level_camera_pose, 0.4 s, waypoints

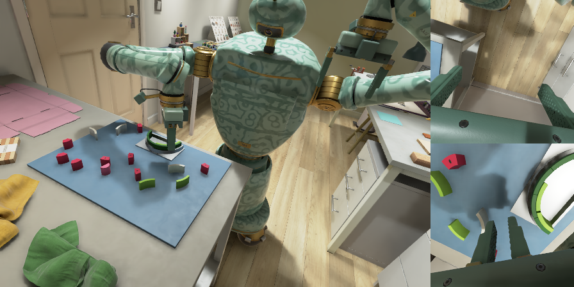R -78 379 540, 4 99 -15, -27 15 95, 18. L 355 141 545, 0 100 0, 94 0 -34, 110. Base. Camera 1218, 8 55 83, 99 -15 0
R480595385504599485473515595018 L589535386500600500594500466110 B500500500

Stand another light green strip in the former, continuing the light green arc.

R494597361500600500431500572018
